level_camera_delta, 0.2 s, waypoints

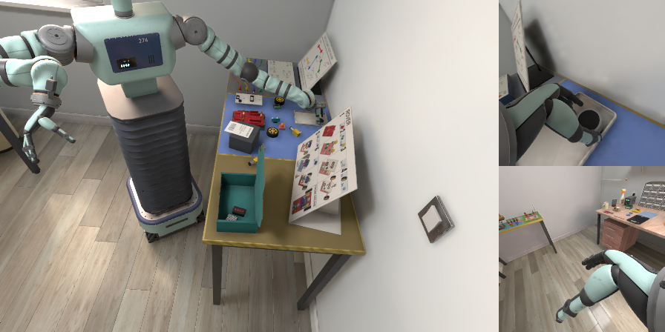R -470 559 520, 55 68 -49, -79 23 -57, 81, tips 13 -10 103, 18 89 104, 3 90 105. L 448 864 1136, 44 88 -18, -39 1 -92, 37, tips 13 -5 105, 12 -73 106, 5 -36 62. Base. Camera 1691, 7 74 67, 100 -9 0

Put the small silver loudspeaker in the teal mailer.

R500500500500500500500 L503501507500500500501t500500500i500499500m500500499 B500500500
